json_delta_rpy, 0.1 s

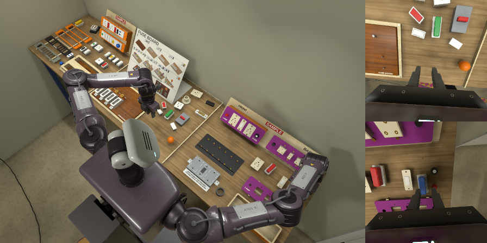R 587 -456 80, 0 0 -100, 1 -100 0, 26. L 420 342 132, 0 0 -100, 0 -100 0, 28. Base. Camera -50 -287 1270, 41 35 -85, 65 -76 0

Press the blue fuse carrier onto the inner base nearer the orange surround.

{}
